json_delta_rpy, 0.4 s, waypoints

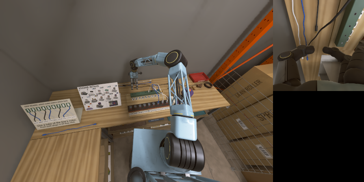R 805 296 140, -6 11 -99, -97 -25 3, 23, tips 0 -24 158, 30 124 157, 0 23 160, -30 123 158. Base. Head 3 53. Camera 14 207 1005, 60 3 -80, 5 -100 0

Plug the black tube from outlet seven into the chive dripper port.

{"arm": {"position": {"x": 38.0, "y": 111.7, "z": -20.7}, "rotation": {"roll": -1.1, "pitch": 1.0, "yaw": -17.5}, "thumb": {"thumb_x": 0.0, "thumb_y": 0.1, "thumb_z": 0.1}, "index": {"index_x": 0.0, "index_y": 0.0, "index_z": 0.1}, "middle": {"middle_x": 0.0, "middle_y": -0.1, "middle_z": 0.1}, "ring": {"ring_x": 0.0, "ring_y": 1.7, "ring_z": -1.7}}}
